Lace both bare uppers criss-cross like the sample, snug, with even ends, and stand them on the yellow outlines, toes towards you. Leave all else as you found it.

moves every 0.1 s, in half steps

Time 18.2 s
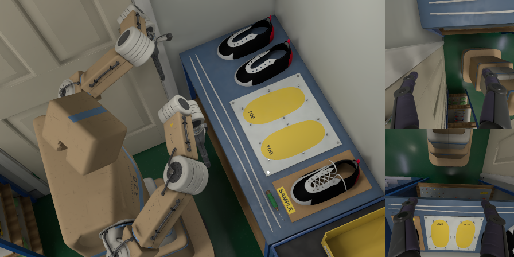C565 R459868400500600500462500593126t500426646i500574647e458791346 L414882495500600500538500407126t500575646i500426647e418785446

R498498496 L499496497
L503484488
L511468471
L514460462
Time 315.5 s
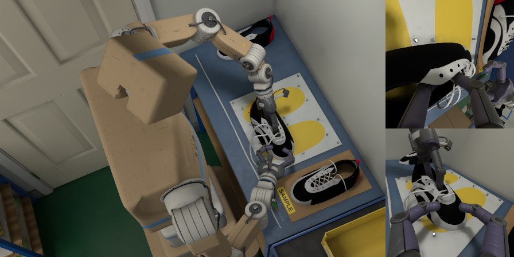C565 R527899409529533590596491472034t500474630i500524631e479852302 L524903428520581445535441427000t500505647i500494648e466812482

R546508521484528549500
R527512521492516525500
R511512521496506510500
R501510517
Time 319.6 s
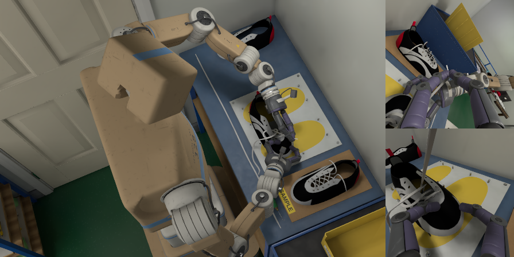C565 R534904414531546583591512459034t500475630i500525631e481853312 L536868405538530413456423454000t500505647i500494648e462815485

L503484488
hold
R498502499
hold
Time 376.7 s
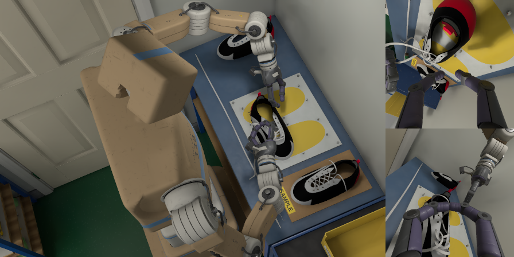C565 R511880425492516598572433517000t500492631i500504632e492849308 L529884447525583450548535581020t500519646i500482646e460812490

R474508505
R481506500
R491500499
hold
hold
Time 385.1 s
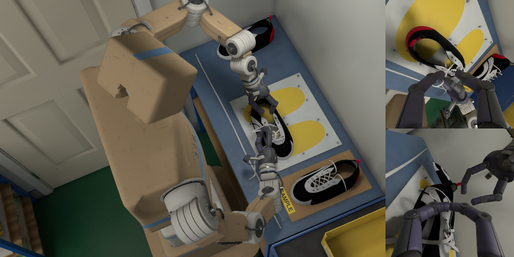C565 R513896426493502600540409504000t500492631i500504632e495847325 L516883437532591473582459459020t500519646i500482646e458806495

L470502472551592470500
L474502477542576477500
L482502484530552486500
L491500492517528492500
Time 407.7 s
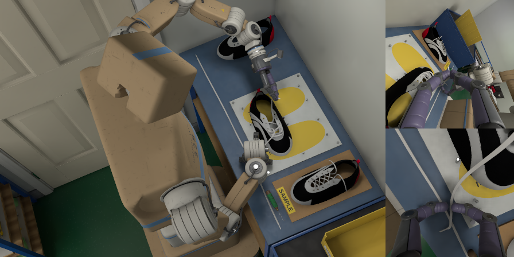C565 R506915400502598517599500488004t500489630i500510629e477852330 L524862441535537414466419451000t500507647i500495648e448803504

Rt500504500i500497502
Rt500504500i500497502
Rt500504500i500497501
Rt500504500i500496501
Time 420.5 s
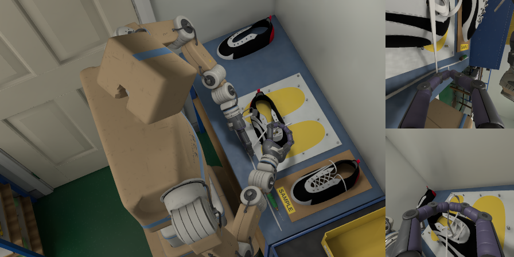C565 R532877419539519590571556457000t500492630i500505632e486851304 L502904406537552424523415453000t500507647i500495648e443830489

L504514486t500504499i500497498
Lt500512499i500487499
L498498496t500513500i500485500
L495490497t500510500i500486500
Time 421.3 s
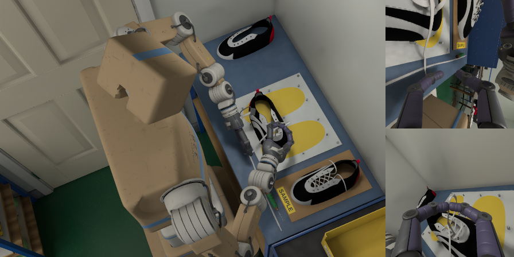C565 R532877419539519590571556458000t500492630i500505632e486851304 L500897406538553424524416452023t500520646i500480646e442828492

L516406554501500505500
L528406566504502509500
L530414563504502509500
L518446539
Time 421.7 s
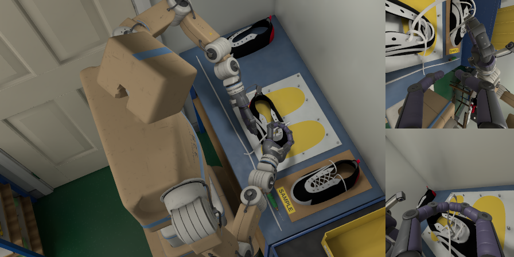C565 R532877419539519590571556458000t500492630i500505632e486851304 L505879419535557426528418450022t500519646i500481646e442814502

L506478513
hold
hold
hold
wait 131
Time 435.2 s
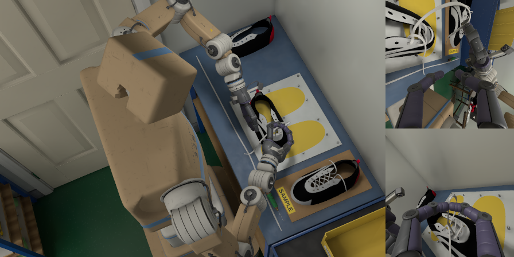C565 R532877419539519590571556458000t500492630i500505632e486851304 L505878420534557425528418450022t500519646i500481646e442812503

R507502530519510511500 L494500529502480527500t500499500i500501500
R515510560534520521500 L490502559504460551500t500497499i500504499
R516516573534520521500 L493506569505448561500t500500501i500500501
R516520566526514516500 L499514563505444564500t500500501
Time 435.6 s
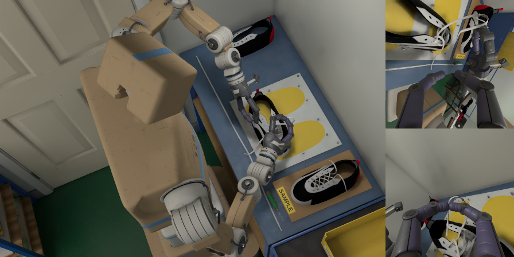C565 R534878427545509589562568461000t500492630i500505632e481853319 L504879428533566433555429456018t500518645i500483646e441808506

R512524549515508509500 L499520556505446564500t500501500i500499500e531474495
R510524534509506505500 L498522550505452561500
R505518519 L497514531504470543500
R500506507 L498502511503488518500
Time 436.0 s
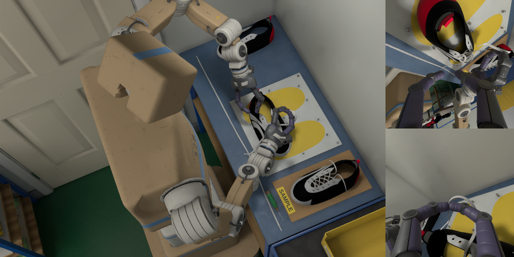C565 R537884438550502587556576466000t500492630i500505632e481851333 L504884440521581446591464482020t500519646i500482646e447804504

hold
R499498497
hold
R499498497502500501500
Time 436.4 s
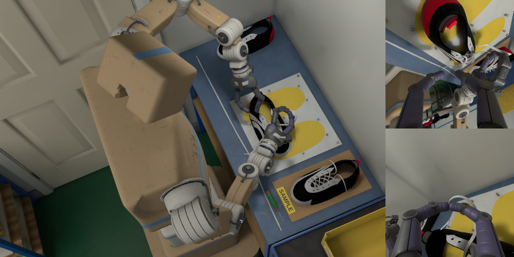C565 R537884438550503587556575466000t500492630i500505632e481850334 L504884440521582447592466483020t500519646i500482646e447804504

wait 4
R499496497
hold
hold
R498494496493496489500
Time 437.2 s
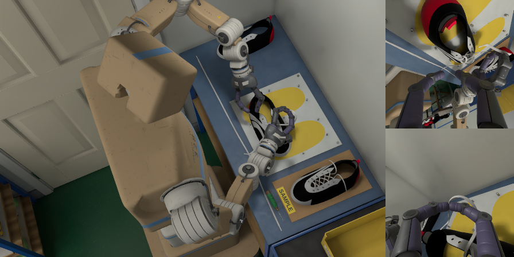C565 R538884438550502587555576466000t500492630i500505632e481850334 L504884440521582447592466482020t500519646i500482646e447804504

R496494495486492477500
R496494495480488467500
R495494497476484459500
R495492497473482453500
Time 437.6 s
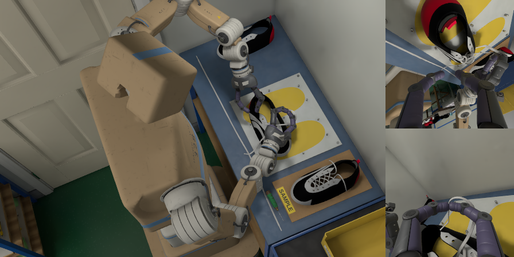C565 R537884438545504589569561462000t500492630i500505632e485850330 L504884440521582447592466482020t500519646i500482646e447804504

R495490497472480450500
R495492497474480454500
R495494497475482457500e545484483
R497492498479486466500
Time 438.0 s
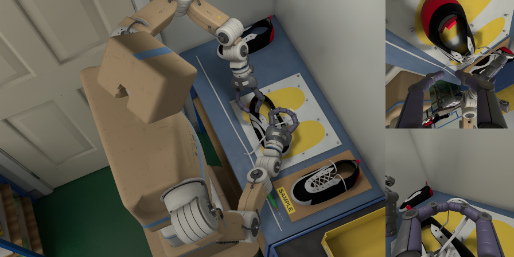C565 R536883438534510594591523465000t500492630i500505632e493848325 L504884440521582447592466482020t500519646i500482646e447804504

R497492498483490473500
R497494498492494486500
hold
hold
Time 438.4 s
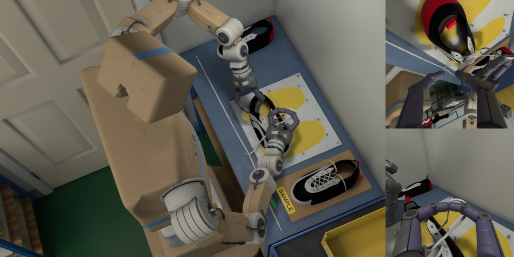C565 R535883438531514594594509468000t500492630i500505632e497847324 L504884440521582447592466482020t500519646i500482646e447804504

R499496497500500500500 L498498499
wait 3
R495506497
R491512499
R493510500
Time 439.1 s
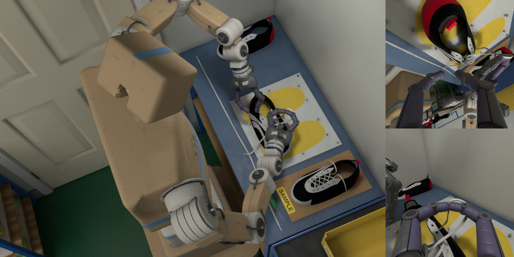C565 R535884438531514594594508468000t500492630i500505632e496847324 L504884441521582447592466483020t500519646i500482646e447804504

hold
hold
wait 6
R498498496
R495502497
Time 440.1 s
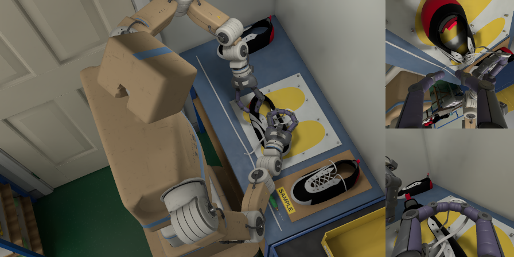C565 R534885438531514594594509468000t500492630i500505632e496847325 L504884441521582447592466482020t500519646i500482646e447804504

R492506498
R489506498
R487506494
R485506493
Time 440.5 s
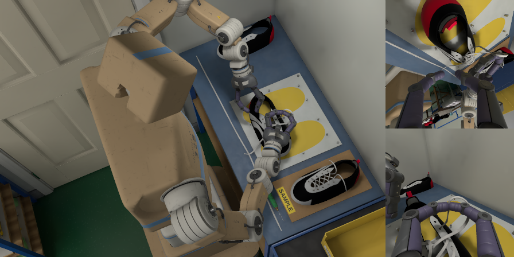C565 R532887438531514594594509468000t500492630i500505632e494848325 L504884441521582447592466482020t500519646i500482646e447804504

hold
R495498497
hold
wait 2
R488498493
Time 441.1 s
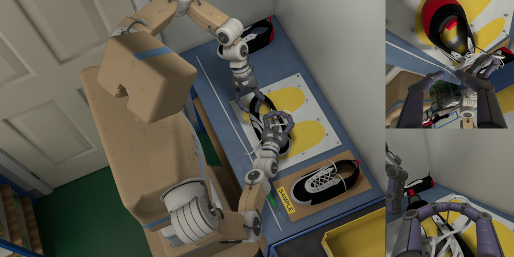C565 R531887438531514594594508468000t500492630i500505632e493848325 L504884441521582447592466483020t500519646i500482646e447804504

R478498489
R478500489499500502500
R487502494499500506500
R498506499498500511500
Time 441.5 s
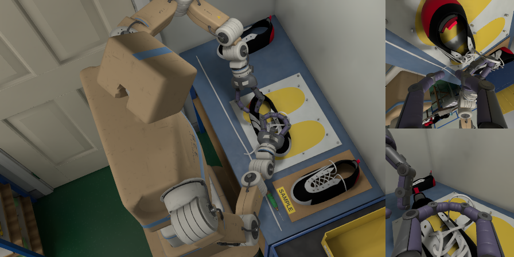C565 R528888436531515594594510468000t500492630i500505632e492849323 L504884440521582447592466482020t500519646i500482646e447804504

R508510502497502517500
R512512503495504520500
R508514502494502525500
R503514499493502526500
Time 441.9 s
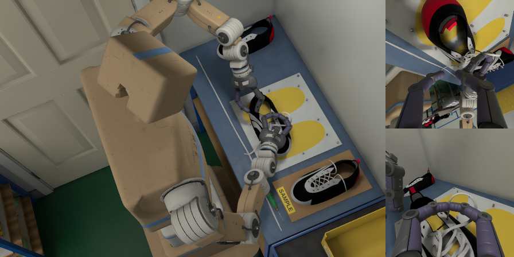C565 R530891437529522593591522466000t500492630i500505632e492849324 L504884441521582447592466482020t500519646i500482646e447804504

R498512499492504528500
R497512498494504525500e510496504
R498512496495502520500
R500508496495500511500
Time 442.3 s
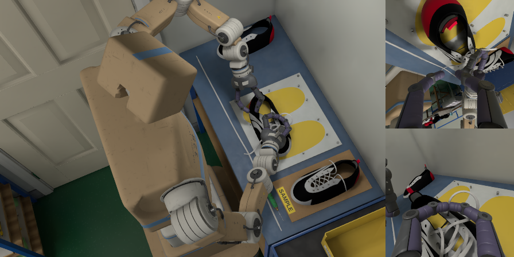C565 R529895437527531591585536463000t500492630i500505632e494848325 L504884441521582447592466482020t500519646i500482646e447804504

R498500496499500506500
hold
R499498497500500500500
R499498497
hold
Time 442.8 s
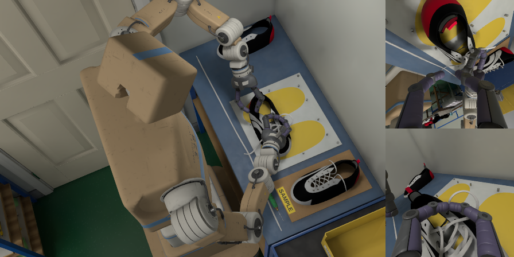C565 R529895437526532591584538462000t500492630i500505632e494848325 L504884441521582447592466482020t500519646i500482646e447804504

hold
L505496491521522485500
L514496485542548469500
R499496497 L521496480561566458500
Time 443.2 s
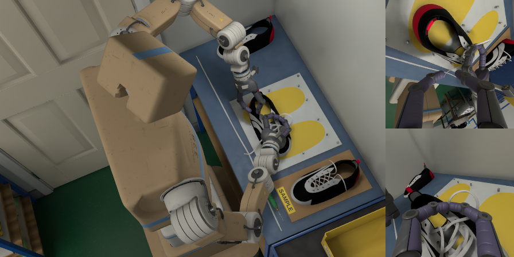C565 R529895437526532591584538462000t500492630i500505632e494848325 L506884439523588458580459457020t500519646i500482646e451802502

L524496480568572455500
L519494484558564458500
L513496487544546471500
L504498493522522483500
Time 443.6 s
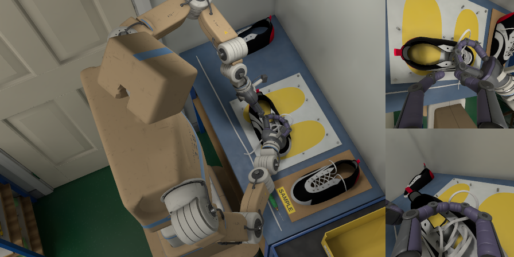C565 R530895437526532591584538462000t500492630i500505632e494848325 L510884437534592480544466417017t500516645i500482646e461798495

L500498496509508494500t500502501
hold
Lt500504502
hold
Lt500505502
hold
Lt500506502
hold
Lt500506502
Lt500507502
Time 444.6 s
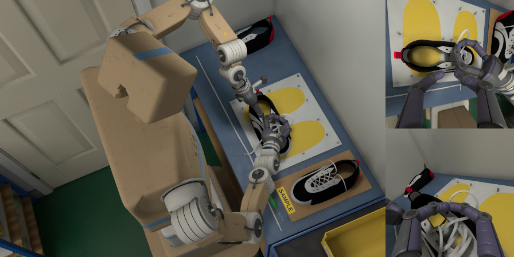C565 R530895437526532591585538463000t500492630i500505632e494848325 L510884437535592481542467416018t500517645i500482646e462798495

hold
hold
Lt500507502
hold
hold
Lt500507503
Lt500508503
hold
hold
hold
hold
Lt500508501
hold
hold
hold
hold
Lt500506502
hold
hold
hold
hold
hold
hold
Lt500505502
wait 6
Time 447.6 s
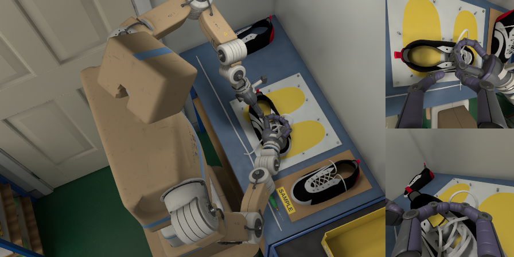C565 R530895437526532591585538463000t500492630i500505632e494848325 L510884437535592481542467416020t500518646i500482646e462798495

hold
Lt500505502
hold
hold
hold
hold
hold
Lt500505501
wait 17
Lt500504501
hold
hold
hold
Lt500505502
hold
hold
hold
hold
hold
Ri500490493
hold
hold
hold
hold
hold
hold
hold
hold
hold
R497494501499502502500
R497496501496500518500
R499496502494498536500
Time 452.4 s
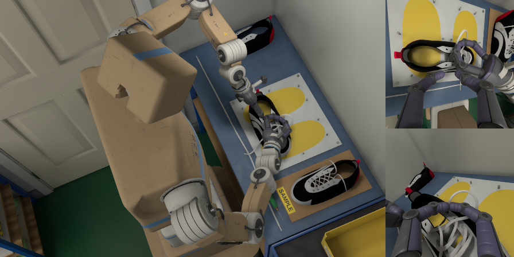C565 R530896437523535591581544463000t500492630i500505632e495848325 L510884437535592481542467416020t500519646i500482646e462798495

R499494502491498546500
R501498498487500548500e520486517
R504498498486502550500e514486527 Lt500498499
R501498498484502549500e510486537 Lt500496499
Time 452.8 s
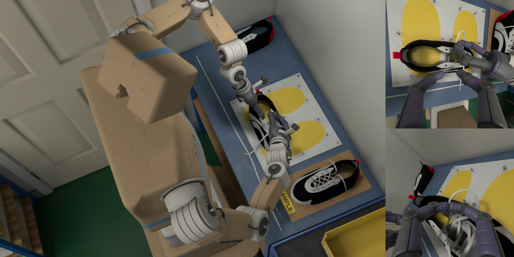C565 R530896437509547588561567458000t500492630i500505632e499845327 L510884437535592481542467416023t500522647i500482646e462798495

R498498499487502532500
R498498499494500513500
hold
hold
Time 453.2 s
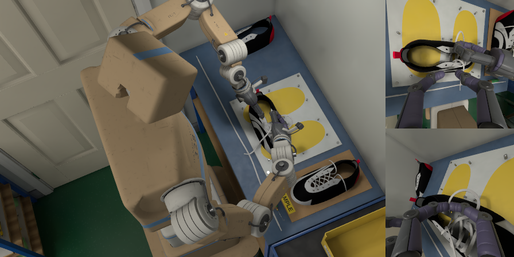C565 R530896437504551586554571455000t500492630i500505632e500844331 L510884437535592481542467416020t500519646i500482646e462798495

hold
hold
L512502515504506509500
L526508530507512519500
L534516537507514523500
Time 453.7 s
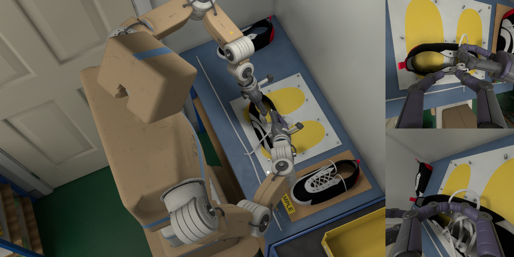C565 R530896437504551586554571455000t500492630i500505632e500844331 L514886441527595483540473413020t500519646i500482646e464796493

L530522532504512524500
L518514520502508515500
hold
hold
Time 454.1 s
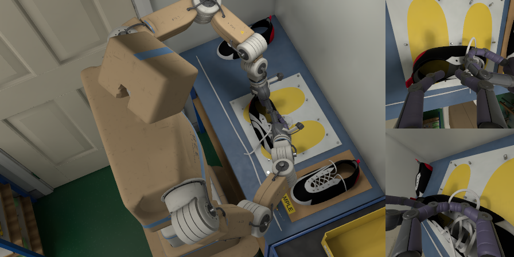C565 R530896437504551586554571455000t500492630i500505632e500844331 L517889445517597483538477410020t500519646i500482646e468795488

hold
L498498499
hold
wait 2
L497510498
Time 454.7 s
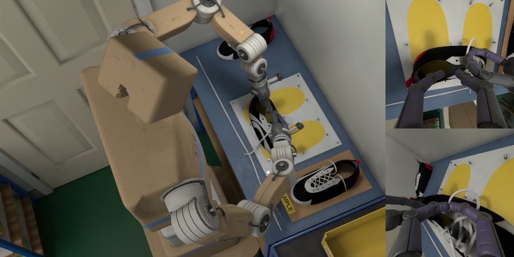C565 R530896437504551586554571455000t500492630i500505632e500844331 L517889445517597483538477410020t500519646i500482646e468795488

L497522498501502498500
L498534496500504496500
L499538495499504495500
L501534491494502494500
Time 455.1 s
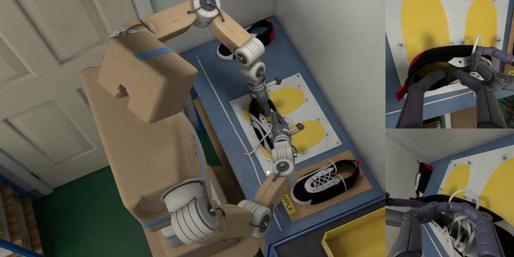C565 R530896437504551586554571455000t500492630i500505632e500844331 L517897444519596481535475410019t500518646i500482646e467800488

L502526489489502491500t500501499
L503518488479502485500
L504512486469500478500
L505508484462500477500
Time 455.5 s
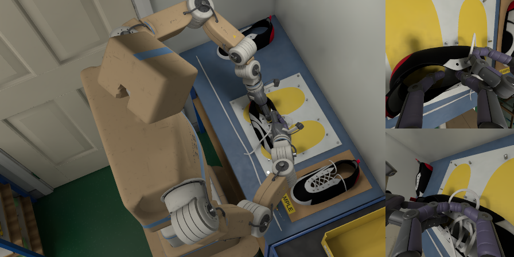C565 R530896437504551586554571455000t500492630i500505632e500844331 L518900442527591468532460414020t500519645i500482646e461806492

L505504484462500474500t500500501
L506502483470500480500
L506502483482500487500
L506502483490500494500
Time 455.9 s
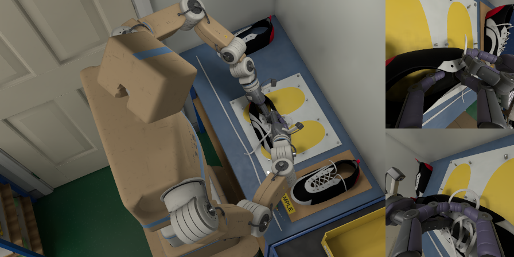C565 R530896437504551586554571455000t500492630i500505632e500844331 L520901438539577450525439425020t500519646i500482646e454813495

L504502482
L502504485
L501502491
L501500498500500504500
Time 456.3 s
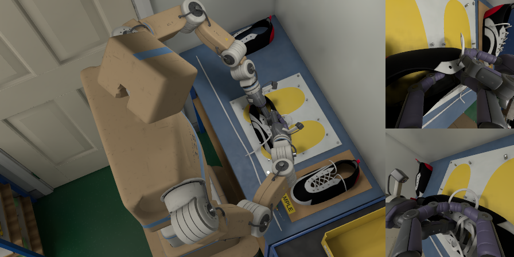C565 R530896437504551586554571455000t500492630i500505632e500844331 L520902436539577449525438426020t500519646i500482646e454814494

L500500500499500506500t500494500i500504501
L500498500
Lt500494499i500504500
Lt500494500i500506500
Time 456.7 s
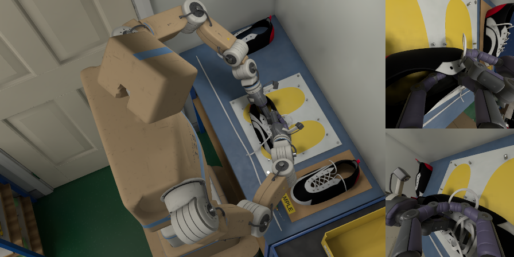C565 R530896437504551586554571455000t500492630i500505632e500844331 L521903436537577448526438426010t500512646i500486647e455814493

Lt500495500i500506500
Lt500495500i500505500
Lt500495500i500506500
Lt500495500i500506500
Lt500494499i500507499
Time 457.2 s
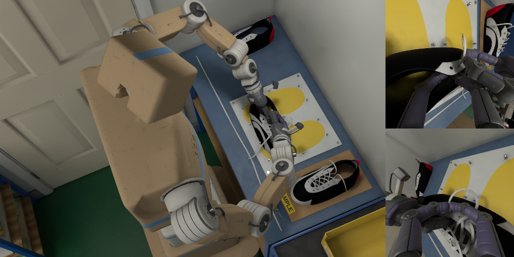C565 R530896437504551586554571455000t500492630i500505632e500844331 L521903436537577448526438426000t500507648i500491648e455814493

Lt500493499i500508499
Lt500494498i500508497
Lt500490496i500514494
Lt500485493i500520490
Li500521490
Lt500485493
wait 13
Rt500504497i500491494
Rt500499498i500499496
Rt500494499i500507498
Rt500492500i500510499
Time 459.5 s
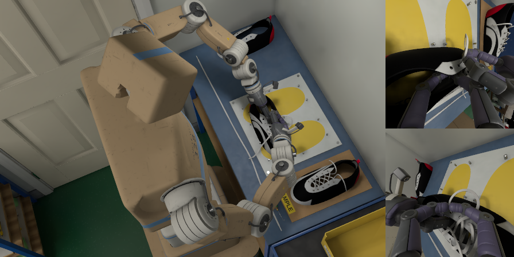C565 R530896437504551586554571455002t500489629i500508630e500844331 L521903436537577448526438426000t500506648i500491649e455814493

hold
Rt500497501
hold
hold
R498496496e496500507
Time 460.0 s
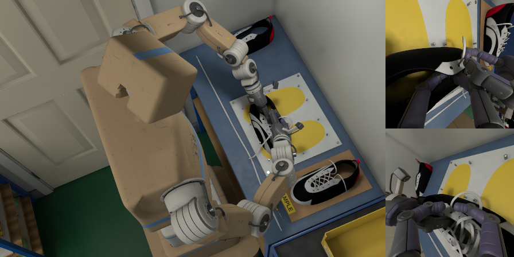C565 R530896437504551586554571455014t500484630i500515631e500844331 L521903436537577448526438426000t500506648i500491649e455814493

R500492493e492502505
R500488488e492504498
R503482480e492508490
R502476471500500493500e485514479
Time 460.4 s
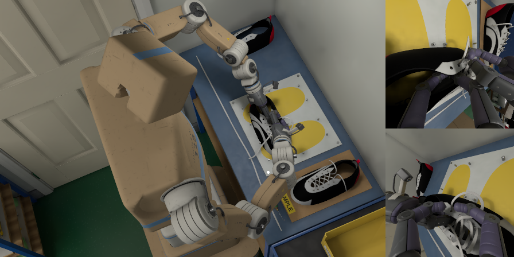C565 R530894435504551586554571455014t500484630i500515631e497845330 L521903436537577448526438426000t500506648i500491649e455814493

R502470459498498480500e477520460
R500474451495496466500t500490500i500510500
R498486450495496455500
R496504449494496445500
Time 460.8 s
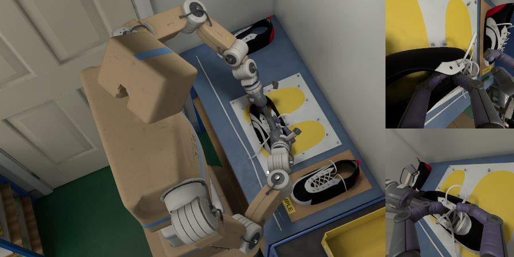C565 R530890426513553584569556454028t500477630i500521631e492850319 L521903436537577448526438426000t500506648i500491649e455814493

R496526446491494434500
R496542449491494434500
R500546462495496447500
R500540484496498465500
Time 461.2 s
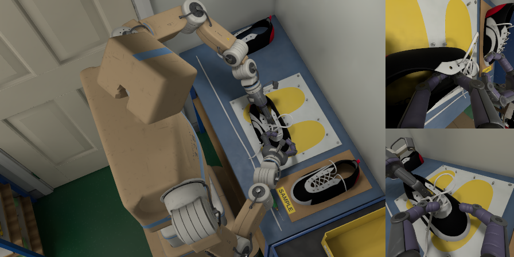C565 R530897417531548582587519455034t500474630i500525631e484852309 L521903436537577448526438426000t500506648i500491649e455814493

R501528505
R501514514
R499504509
hold
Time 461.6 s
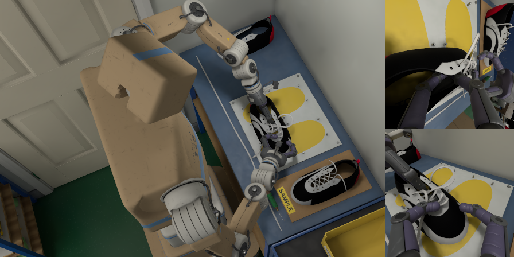C565 R531902418535547581589512455034t500474630i500525631e483853312 L521903436537577448526438426000t500506648i500491649e455814493

hold
R498498499
hold
R500498500501500498500
hold
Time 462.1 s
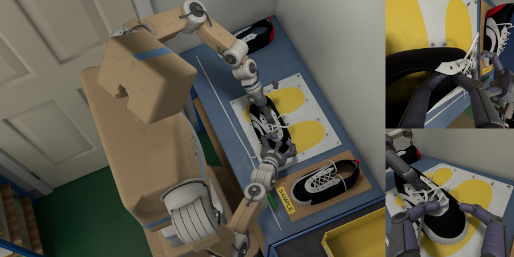C565 R531902418535546581589512455034t500474630i500525631e483853312 L521903436537577448526438426000t500506648i500491649e455814493

hold
R498498499
R498500499
R498502499
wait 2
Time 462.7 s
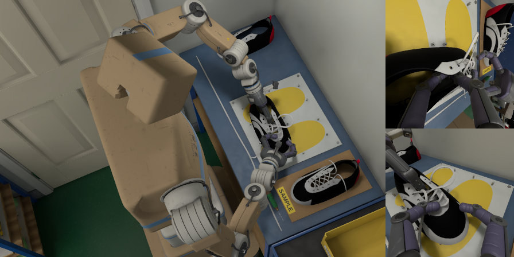C565 R531902418535546582589512455034t500475630i500525631e483853312 L521903436537577448526438426000t500506648i500491649e455814493

L498492499503502507500
L497486501507504511500
L496482502506506513500
L495478504504506509500
